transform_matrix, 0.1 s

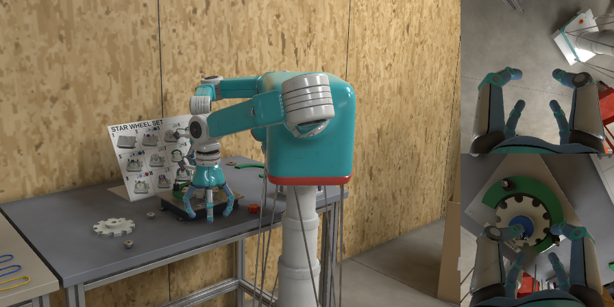R 339 -154 1003, 0 0 -100, -73 -68 0, 60, tips 0 -37 122, 36 0 122, 0 36 123, -36 0 123. L 282 404 1041, -1 1 -100, 10 -100 -1, 66, tips 0 40 123, 39 0 123, 0 -39 123, -40 0 123. Base. Camera 213 1553 1494, 1 -97 -25, -100 -1 0
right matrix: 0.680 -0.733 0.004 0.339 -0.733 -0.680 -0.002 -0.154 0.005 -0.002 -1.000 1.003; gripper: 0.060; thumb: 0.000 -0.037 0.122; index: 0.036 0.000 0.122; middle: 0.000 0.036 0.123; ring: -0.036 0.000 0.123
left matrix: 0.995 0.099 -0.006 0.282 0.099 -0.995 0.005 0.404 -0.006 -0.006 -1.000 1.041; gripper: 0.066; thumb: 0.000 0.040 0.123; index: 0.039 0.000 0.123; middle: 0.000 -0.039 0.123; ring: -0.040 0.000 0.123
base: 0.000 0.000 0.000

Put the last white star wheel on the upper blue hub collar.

right matrix: 0.358 -0.934 0.003 0.335 -0.934 -0.358 -0.004 -0.206 0.005 -0.002 -1.000 1.003; gripper: 0.051; thumb: 0.000 -0.035 0.123; index: 0.033 0.000 0.122; middle: 0.000 0.033 0.122; ring: -0.033 0.000 0.122
left matrix: 0.995 0.099 -0.006 0.281 0.099 -0.995 0.006 0.403 -0.006 -0.007 -1.000 1.041
